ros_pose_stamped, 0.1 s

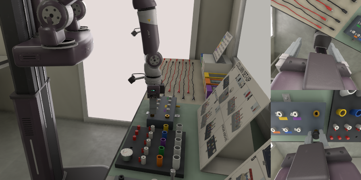R 416 -192 854, 2 -1 -100, -9 -100 0, 25. L 445 220 983, 0 0 -100, 0 -100 0, 94. Base. Camera 294 -1039 1297, 5 92 -38, 100 -6 -1
right_pose: {position: {x: 0.4162, y: -0.1917, z: 0.8541}, orientation: {x: 0.999, y: -0.045, z: 0.010, w: 0.003}}
right_gripper: {position: 0.0246}
left_pose: {position: {x: 0.4448, y: 0.2195, z: 0.9832}, orientation: {x: 1.000, y: 0.000, z: -0.001, w: 0.000}}
left_gripper: {position: 0.0940}
base: {forward: 0.0000, left: 0.0000, turn_left: 0.000}

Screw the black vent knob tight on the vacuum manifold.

right_pose: {position: {x: 0.4106, y: -0.1918, z: 0.8533}, orientation: {x: 0.957, y: -0.290, z: 0.003, w: -0.001}}
right_gripper: {position: 0.0201}
left_pose: {position: {x: 0.4440, y: 0.2192, z: 0.9836}, orientation: {x: 1.000, y: 0.000, z: -0.001, w: 0.000}}
base: {forward: 0.0000, left: 0.0001, turn_left: 0.000}
